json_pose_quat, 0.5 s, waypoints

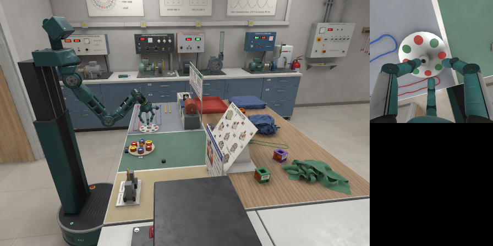R 484 167 73, 0 -1 -100, -69 -72 1, 51, tips 0 -34 153, 29 17 152, -29 17 152. Base. Camera 791 -1304 752, -1 91 -42, 100 1 -1
{"arm": {"position": [0.484, 0.167, 0.073], "rotation": [0.006, 0.928, -0.371, 0.004], "gripper": 0.051, "thumb": [0.000, -0.034, 0.153], "index": [0.029, 0.017, 0.152], "middle": [-0.029, 0.017, 0.152]}, "base": [0.000, 0.000, 0.000]}

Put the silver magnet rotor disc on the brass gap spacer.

{"arm": {"position": [0.489, 0.183, 0.069], "rotation": [0.000, 0.935, -0.354, -0.001], "thumb": [0.000, -0.034, 0.152], "index": [0.030, 0.017, 0.152]}}
